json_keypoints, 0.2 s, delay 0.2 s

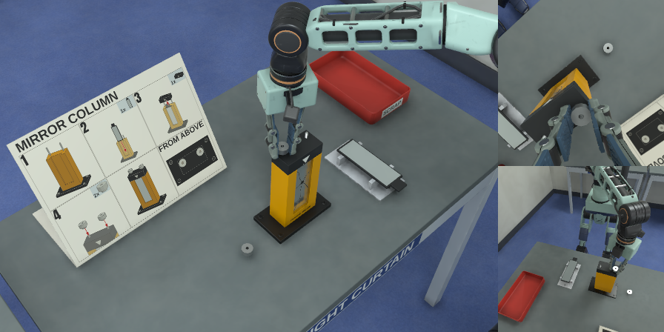R 643 183 242, 2 0 -100, 43 90 0, 24. Base. Camera 85 799 1128, 48 -45 -75, -69 -73 0
{"arm": {"points": [641.3, 183.0, 362.0, 633.7, 163.1, 241.9, 652.6, 202.4, 242.1]}, "base": [0.0, 0.0, 0.000]}

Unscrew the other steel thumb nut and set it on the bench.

{"arm": {"points": [640.2, 182.5, 358.0, 641.9, 154.4, 238.2, 638.9, 208.1, 237.7]}, "base": [0.1, 0.0, 0.000]}
